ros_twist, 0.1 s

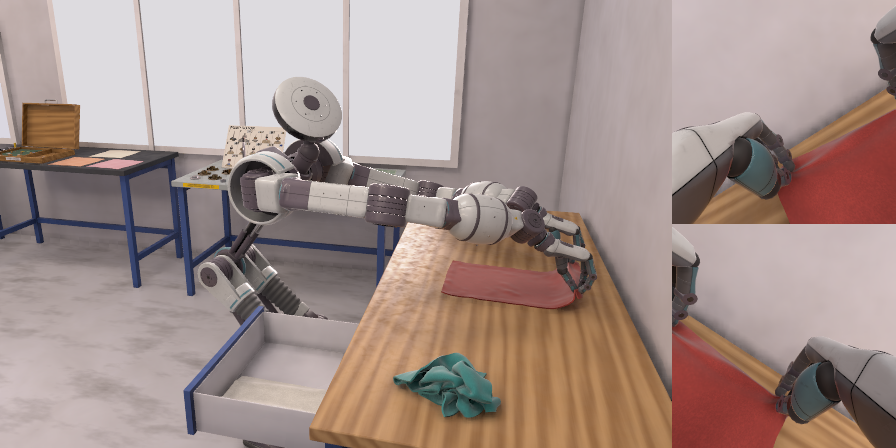R 1077 -13 880, 27 3 -96, 95 15 27, 0, tips 20 46 153, 29 66 155, 5 65 154. L 1044 224 880, 27 4 -96, -95 -14 -27, 0, tips 22 -53 151, 34 -65 153, 6 -68 153. Base. Camera 1018 -1728 1587, -38 87 -31, 92 40 0

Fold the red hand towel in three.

right_twist: {linear: {x: -0.078, y: -0.013, z: 0.062}, angular: {x: 0.00, y: -0.03, z: -0.01}}
right_gripper: {position: 0.000}
right_thumb: {thumb_x: 0.000, thumb_y: 0.000, thumb_z: 0.000}
right_index: {index_x: 0.000, index_y: 0.000, index_z: 0.000}
right_middle: {middle_x: 0.000, middle_y: 0.000, middle_z: 0.000}
left_twist: {linear: {x: -0.073, y: -0.007, z: 0.055}, angular: {x: -0.01, y: -0.06, z: -0.07}}
left_gripper: {position: 0.000}
left_thumb: {thumb_x: 0.000, thumb_y: 0.000, thumb_z: 0.000}
left_index: {index_x: 0.000, index_y: 0.000, index_z: 0.000}
left_middle: {middle_x: 0.000, middle_y: 0.000, middle_z: 0.000}
cmd_vel: {linear: {x: 0.000, y: 0.000}, angular: {z: 0.00}}
